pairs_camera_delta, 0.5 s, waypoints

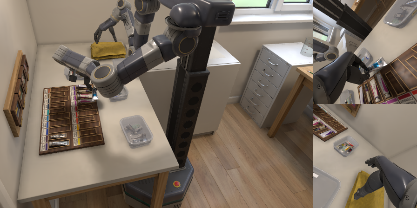R -310 -392 1483, -9 78 62, -95 13 -30, 96, tips 15 -12 123, 21 106 124, 4 106 125, -13 107 122, -28 104 102. L -309 -77 1180, -16 61 77, -95 11 -29, 2, tips 15 -35 124, 16 -59 125, 7 -45 63, -10 -43 56, -22 -42 51. Base. Camera 804, 9 -77 -63

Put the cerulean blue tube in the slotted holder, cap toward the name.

R: position x=+0 y=+0 z=+0 rotation rx=+0.1 ry=+0.0 rz=+0.0 thumb thumb_x=+0 thumb_y=+0 thumb_z=+0 | L: position x=-75 y=+36 z=-55 rotation rx=+4.4 ry=-32.7 rz=-25.8 grip=-2 thumb thumb_x=+0 thumb_y=-7 thumb_z=-2 index index_x=+0 index_y=+7 index_z=-2 middle middle_x=+0 middle_y=+1 middle_z=+0 ring ring_x=+0 ring_y=+1 ring_z=+1 little little_x=+0 little_y=+0 little_z=+0 | base forward=+0 left=+0 turn_left=+0.0
